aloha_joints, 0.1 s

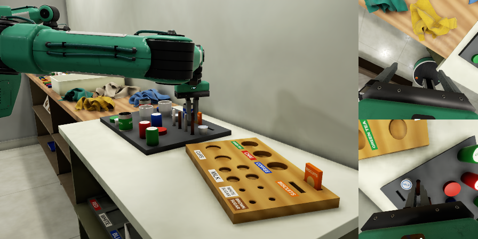R joints 80 66 -85 98 -95 86 -18, 579 -429 81, 1 0 -100, -77 64 -1, 10. L joints 105 58 -92 113 102 -97 56, 517 287 241, 0 0 -100, 0 -100 0, 110. Torso joints 584. Base. Camera -272 -1045 378, 75 60 -28, 62 -79 -2
[1.832, 1.017, -1.601, 1.979, 1.773, -1.691, 0.972, 1.00, 1.401, 1.150, -1.486, 1.709, -1.655, 1.500, -0.321, 0.09, 0.584, 0.000, 0.000, 0.000]

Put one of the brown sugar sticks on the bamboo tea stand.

[1.832, 1.017, -1.600, 1.979, 1.773, -1.691, 0.973, 1.00, 1.442, 1.169, -1.458, 1.723, -1.627, 1.562, -0.329, 0.08, 0.584, 0.000, 0.000, 0.001]
